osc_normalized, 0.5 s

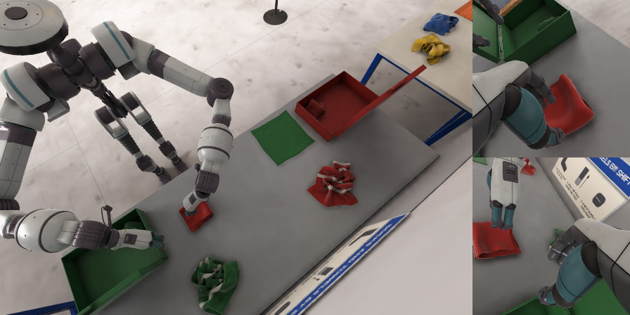R 776 -147 1015, 0 0 -100, 71 70 0, 56, tips 21 20 154, 30 96 154, 6 96 154. L 737 93 913, 0 14 -99, 1 99 14, 50, tips 22 -23 153, 30 -93 155, 6 -93 155. Base. Camera 1099 145 1988, -38 20 -90, 59 80 -7

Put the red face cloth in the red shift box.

[0.000, 0.000, 0.000, 0.000, 0.000, 0.000, 0.06, 0.000, 0.000, 0.000, 0.000, 0.000, 0.000, 0.000, 0.000, 0.000, 0.001, 0.040, -0.129, -0.406, -0.003, -0.015, 0.16, 0.000, 0.000, 0.000, 0.000, 0.000, 0.000, 0.000, 0.000, 0.000, 0.000, 0.000, 0.000]
